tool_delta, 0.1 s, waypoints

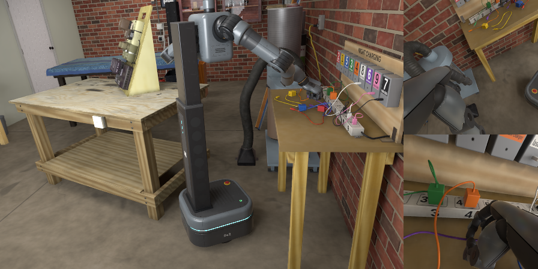R 651 547 1699, 20 94 29, 80 1 -59, 0, tips 18 36 107, 24 49 109, 6 44 69, -13 40 61. L 2 326 2231, -18 98 -10, -98 -18 3, 71, tips 17 13 122, 29 -104 124, 6 -44 75, -13 -40 67. Base. Camera 1438, -3 39 92, 100 8 0

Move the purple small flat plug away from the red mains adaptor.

R500498495499499500500t500504498i500494496m500500498r500501498 L500500500t500499501i500498500m500500500r500500500 B500500500
